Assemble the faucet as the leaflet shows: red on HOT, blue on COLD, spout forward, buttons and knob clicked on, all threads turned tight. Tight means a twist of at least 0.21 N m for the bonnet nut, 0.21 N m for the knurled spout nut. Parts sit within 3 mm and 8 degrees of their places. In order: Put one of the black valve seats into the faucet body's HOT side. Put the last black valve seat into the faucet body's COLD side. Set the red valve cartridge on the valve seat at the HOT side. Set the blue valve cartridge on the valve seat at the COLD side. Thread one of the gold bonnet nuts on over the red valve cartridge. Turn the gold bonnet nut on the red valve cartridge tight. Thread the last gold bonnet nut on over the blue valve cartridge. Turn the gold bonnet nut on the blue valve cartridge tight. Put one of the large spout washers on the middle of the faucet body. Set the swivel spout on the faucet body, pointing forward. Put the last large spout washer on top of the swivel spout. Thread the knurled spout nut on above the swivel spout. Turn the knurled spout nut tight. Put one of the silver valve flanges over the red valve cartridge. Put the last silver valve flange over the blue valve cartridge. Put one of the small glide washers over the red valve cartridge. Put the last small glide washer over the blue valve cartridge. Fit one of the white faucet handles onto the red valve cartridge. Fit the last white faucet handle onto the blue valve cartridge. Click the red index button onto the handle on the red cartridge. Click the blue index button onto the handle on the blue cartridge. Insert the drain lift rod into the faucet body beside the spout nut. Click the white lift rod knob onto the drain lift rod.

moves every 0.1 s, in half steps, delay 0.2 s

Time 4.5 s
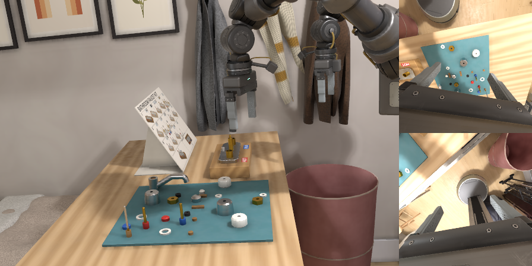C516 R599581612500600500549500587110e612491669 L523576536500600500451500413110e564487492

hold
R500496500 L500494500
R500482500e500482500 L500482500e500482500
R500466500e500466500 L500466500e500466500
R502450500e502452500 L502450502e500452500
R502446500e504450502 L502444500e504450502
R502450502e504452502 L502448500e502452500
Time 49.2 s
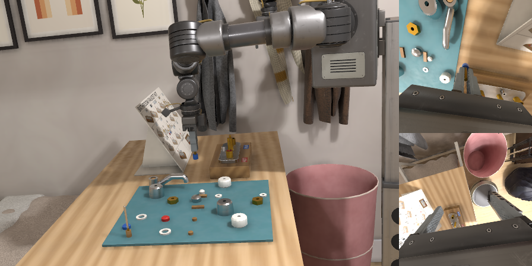C516 R573546729500600500599500486110e631471750 L486616616500600500514500599007e491521561

L572486620e544482620
L582488614
L589488605
L587492595
L576498580
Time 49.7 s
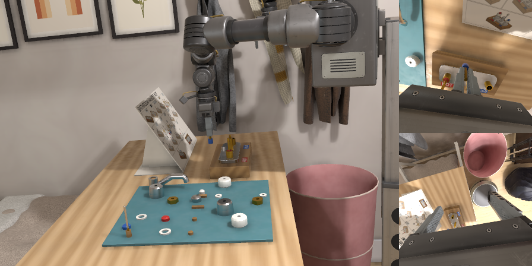C516 R574546729500600500599500486110e631471750 L502613647500600500514500599007e502519592

L563508563
L544516544
L525520525
L509514511
hold
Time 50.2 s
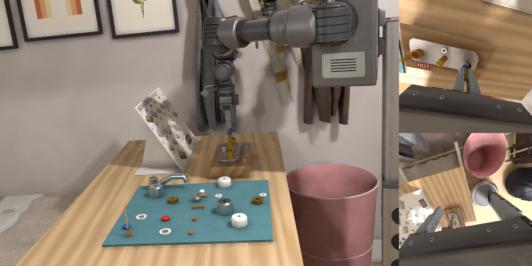C516 R574546729500600500599500486110e631471750 L520613666500600500514500599007e515522610

hold
hold
hold
hold
hold
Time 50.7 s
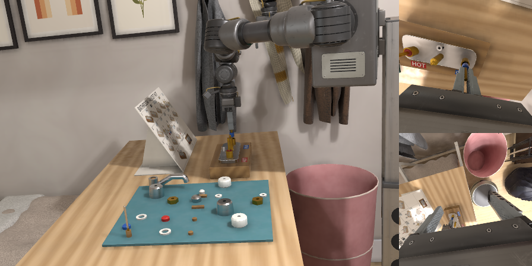C516 R574546729500600500599500486110e631471750 L521615667500600500514500599007e516523611

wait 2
L500504498
L500508498
L500512500
L500512500
L500512500
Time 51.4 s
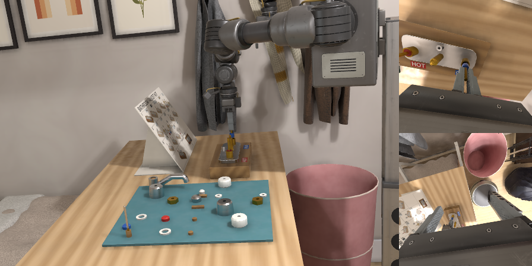C516 R574546729500600500599500486110e631471750 L521616667500600500514500599007e516524611

L500512500
L500512500
L500512500
L500512500
L500512500
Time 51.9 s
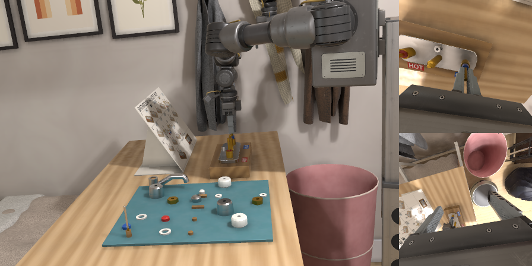C516 R574546729500600500599500486110e631471750 L521619667500600500514500599007e517526612

hold
hold
L500504500500500500510
hold
hold
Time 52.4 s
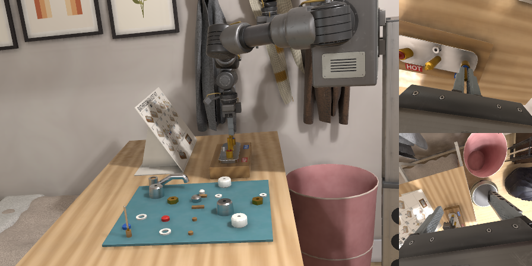C516 R574546729500600500599500486110e631471750 L521621667500600500514500599007e517527612

L500500500
hold
hold
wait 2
L500474500
L500448498
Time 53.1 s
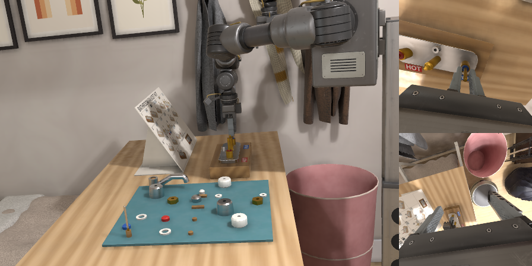C516 R574546729500600500599500486110e631471750 L521621667500600500514500599017e517527612

L496430492
L489430477500496500500e477434477
L469450446500480500500e459444450
L450476413500460500523e440460421
L436504388500438498500e431494398
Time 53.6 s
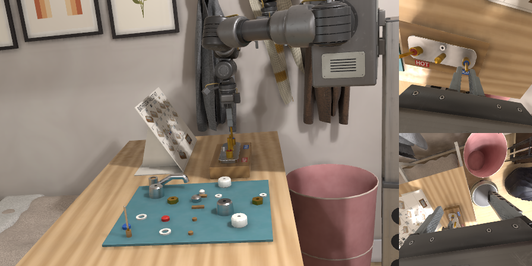C516 R574546729500600500599500486110e631471750 L520608665500600500512500599017e512515607

L430520380500422498500e432508388
L432530380500414498500e442514389
L436530385500408500500e454514391
L440530389498406500500
L442528393498404500500
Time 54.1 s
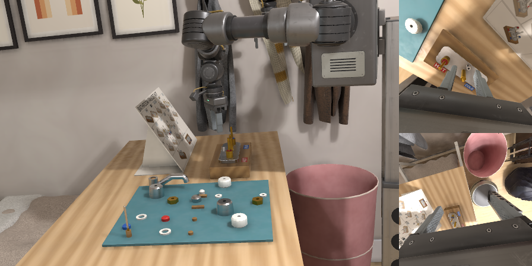C516 R573546728500600500599499486110e631470750 L505610640500600501460499592040e498515585

L439526395500406500500
L440530393500406500500
L436530389500404500500e490526393
L436530387500404500500e495522398
L436530387500408500500
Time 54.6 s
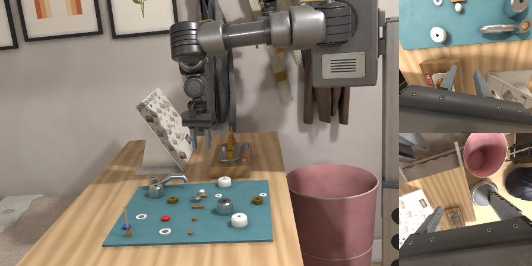C516 R574546729500600500599500486110e631471750 L490617613500600500406500534040e491522558

L434532382500412500500
L438536387500422500500
L440542393500434500500
L452546415500458500500
L463550436500478500500
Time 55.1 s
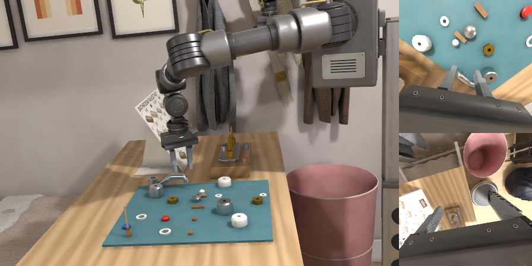C516 R574546729500600500599500486110e631471750 L474625585500600500409500458040e492529533

L480544463
L491536483
L496520496
hold
hold
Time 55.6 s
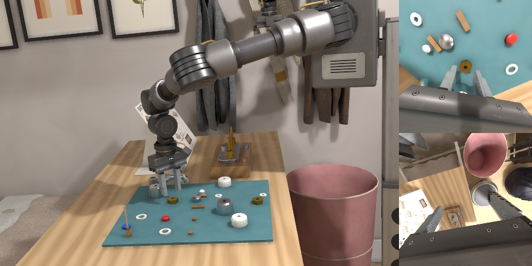C516 R573546729500600500599500486110e631471750 L466636570501600500420501440040e494536526

hold
hold
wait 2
L502510500
L502518500
L504524500
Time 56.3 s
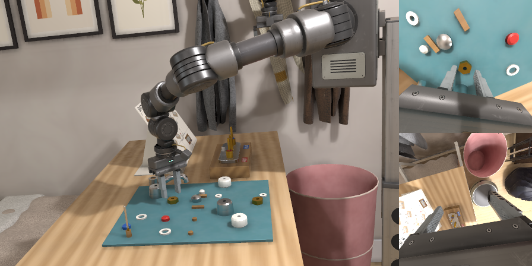C516 R574546729500600500599500486110e631471750 L466637570500600500420500440040e494536526

L502520500
L502518500
L500510500
L500506500
hold
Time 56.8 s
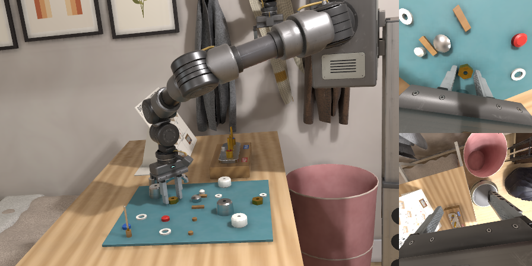C516 R573546729500600500599500486110e631471750 L466642570500600500420500440040e495540527

hold
L500498500500498500482
hold
hold
hold
hold
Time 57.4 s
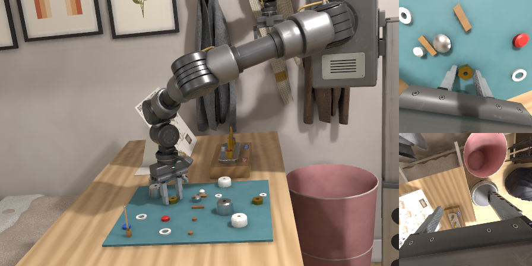C516 R573546729500600500599500486110e631471750 L466643570500600500420500439030e495540528

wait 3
L502474502
L508446508500502500500
L528424534500504500500
L553422563500508500500
L574428588498510500500e486462543
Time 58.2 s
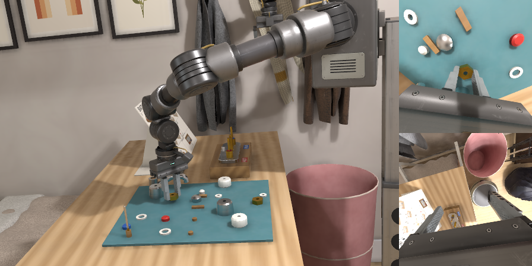C516 R573546729500600500599499486110e631471750 L466638571500600500420500440030e494537526

L583440602498514500500e485468565
L588450609500516498500e484456585
L590454611500516498500e487448599
L591454607500516498500e492446610
L593452607500516498500e500454612
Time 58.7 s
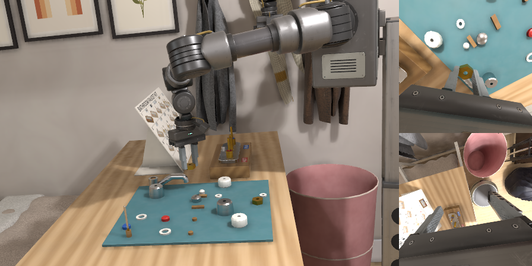C516 R574546729501600500599499486110e631471749 L486620594500600500414500449030e491525542

L589454605500514500500e510450617
L585462599500512500500e516462611
L574472588500510500500e519474597
L562484573e522488583
L541500550e517500559
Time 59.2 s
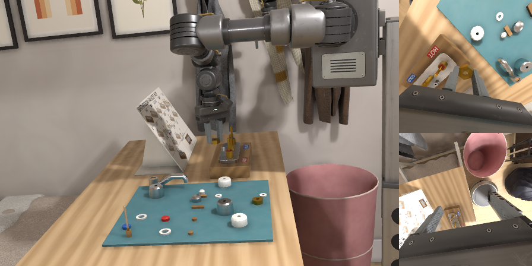C516 R574546729501600500599499486110e631471750 L506610618499600500409499459030e492516565

L525512529e510512535
L511510513
L504504502
hold
hold
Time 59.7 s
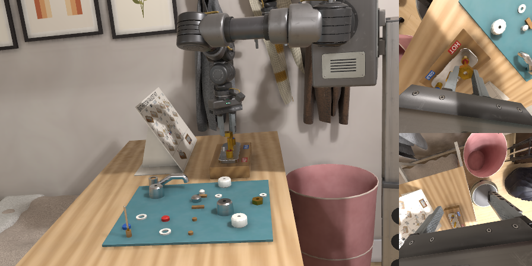C516 R574546729500600500599500486110e631471750 L516610630500600500408500461030e496516579

hold
hold
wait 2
L498504500
L500508500
L500512500
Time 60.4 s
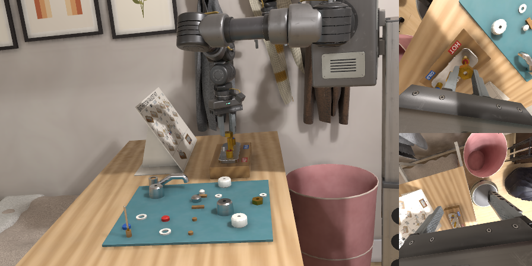C516 R574546729500600500599500486110e631471750 L516610630500600500408500461030e496516578

L500512500
L500512500
L502512500
L502512498
L500512500
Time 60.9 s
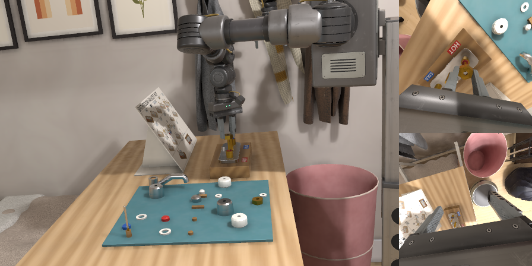C516 R574546729500600500599500486110e631471750 L515612630500600500408500461030e496518579

L500512500
L500512500
L500512500
L500512500
L500512498
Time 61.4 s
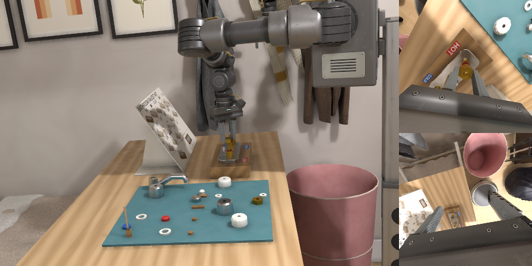C516 R574546729500600500599500486110e631471750 L516616630500600500408500461030e496520579

L500512498
L500512500
L500512500
L500512500
L500512500
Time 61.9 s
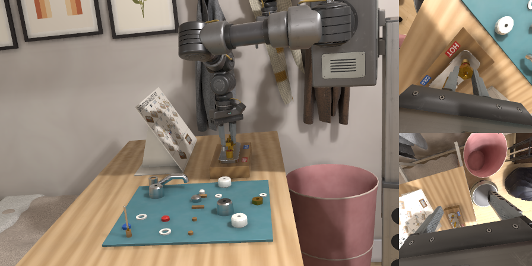C516 R574546729500600500599500486110e631471750 L515619630500600500408500461030e496523579

L500512500
L500512500
L502512500
L502512500
L500512500
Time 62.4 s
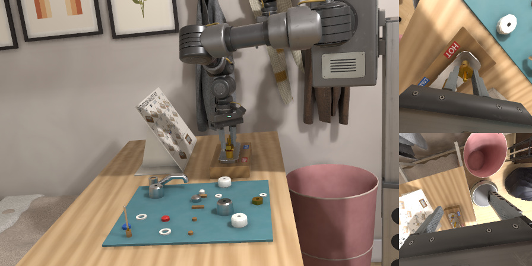C516 R574546729500600500599500486110e631471750 L515622630500600500408500461030e496525579

L500512498
L500510498
hold
hold
hold
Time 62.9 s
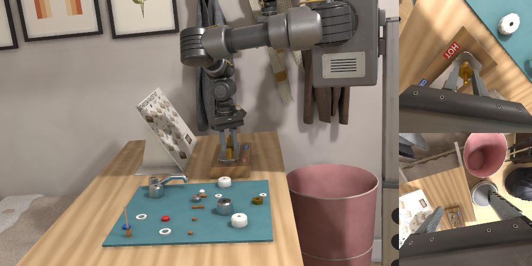C516 R574546729500600500599500486110e631471750 L516624630499600500408499461030e497527580

L500508498
L500504498
L500500498
hold
L498502498
L500506498
L500508498
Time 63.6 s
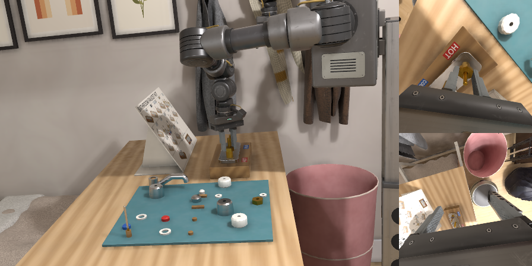C516 R573546729500600500599500486110e631471750 L515624630500600500408500461030e497527579

hold
hold
L498504498500528500500
L500504498500558500500e502486508
L500504498500592500500
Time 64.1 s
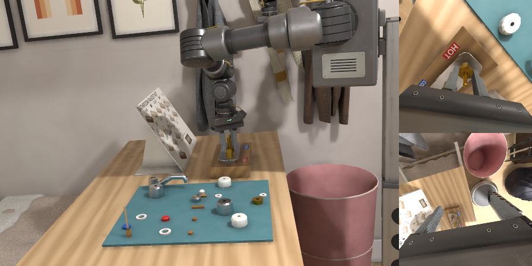C516 R574546729500600500599500486110e631471750 L516625630500600500408500462030e497527579

L500504498500612500500
Re500502500 L500504498500624500500e505472516
L500504498500628500500
L500504498500628500500
L500504498500628500500e507470518
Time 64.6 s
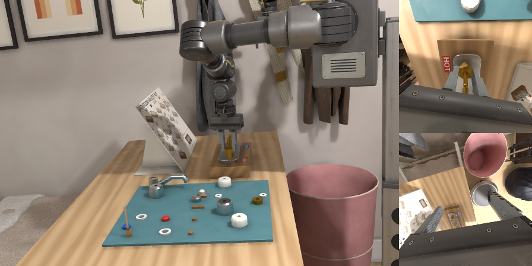C516 R574546729500600500599500486110e631471750 L516625630500600500411500546030e497522582

L498504498500630500500e507482514
L498504498500628500500e504490508
L498504498500626500500e502504502
L498504498500626500500e500504500
L498504498500628500500e500504500
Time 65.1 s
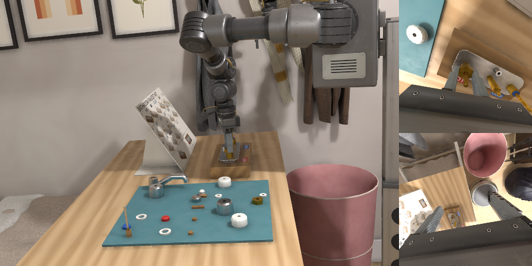C516 R574546729500600500599500486110e631471750 L516625629500600500511500599030e498516585

L498504498500628500500e500504500
L498504500500628500500e500500502
L498504500500628500500e500500502
L498504500500628500500e498500500
L498504500500626500500e498504498
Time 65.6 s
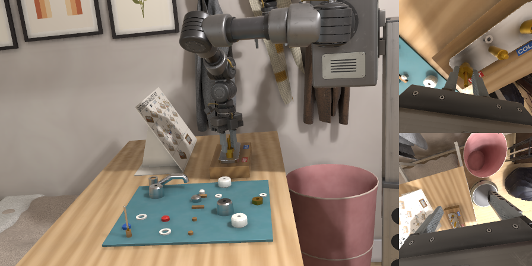C516 R574546729500600500599500486110e631471750 L516625629500600500589500545030e498517585

L498504500500626500500e498504498
L498504500500626500500e498502498
L498504500500626500500e498498500
L498504500500626500500e498498500
L500504500500628500500
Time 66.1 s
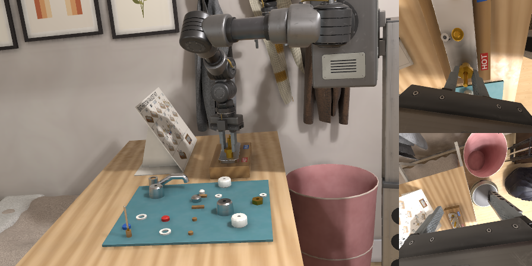C516 R574546729500600500599500486110e631471750 L516625629500600500581500441030e498517585

L500504500500620500500
L500504500500588500500
L500504500500550500500
L500504500500526500500
L500504500500520500500
